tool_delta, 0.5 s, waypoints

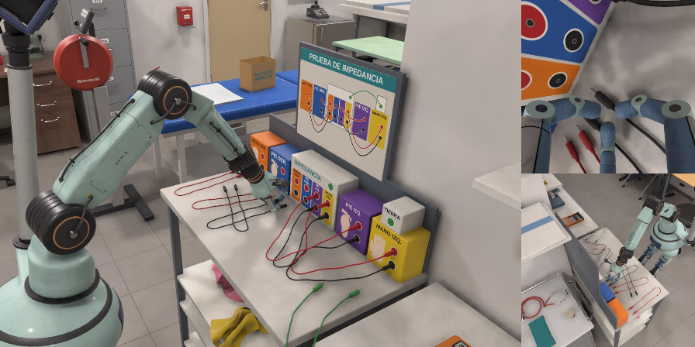R 66 794 1292, 48 83 29, -71 56 -42, 19, tips 0 -18 133, 16 9 132, -15 9 133. Camera 1677, 0 47 88, 100 -1 0

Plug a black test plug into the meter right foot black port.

R502505520500500500501t500501500i500500500m500500500
